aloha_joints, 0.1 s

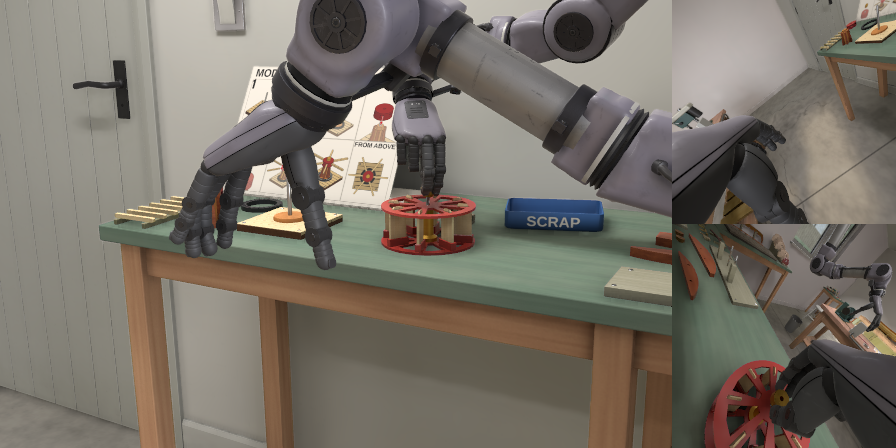R joints 38 17 52 44 -114 -122, 497 -356 914, 0 0 -100, -48 88 0, 18, tips 15 30 124, 22 63 125, 5 63 125, -12 43 56, -28 40 51. L joints 0 2 120 7 -83 -6, 456 264 989, 0 0 -100, -99 15 0, 96, tips 15 12 123, 26 -106 124, 5 -106 125, -16 -106 122, -40 -102 103. Torso joints 741. Base. Camera 121 875 1190, 39 -89 -25, -92 -39 -3
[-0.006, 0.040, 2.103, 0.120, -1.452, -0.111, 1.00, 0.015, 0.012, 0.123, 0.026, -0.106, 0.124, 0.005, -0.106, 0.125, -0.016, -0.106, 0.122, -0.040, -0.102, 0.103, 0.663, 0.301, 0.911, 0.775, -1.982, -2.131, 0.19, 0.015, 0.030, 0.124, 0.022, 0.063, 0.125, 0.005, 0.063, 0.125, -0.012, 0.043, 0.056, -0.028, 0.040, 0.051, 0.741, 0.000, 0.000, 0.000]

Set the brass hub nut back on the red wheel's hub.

[-0.006, 0.040, 2.102, 0.120, -1.452, -0.111, 1.00, 0.015, 0.012, 0.123, 0.026, -0.106, 0.124, 0.005, -0.106, 0.125, -0.016, -0.106, 0.122, -0.040, -0.102, 0.103, 0.706, 0.273, 0.831, 0.686, -2.004, -2.275, 0.03, 0.016, 0.039, 0.122, 0.022, 0.057, 0.123, 0.005, 0.058, 0.124, -0.012, 0.043, 0.056, -0.027, 0.040, 0.051, 0.741, 0.000, 0.000, 0.000]
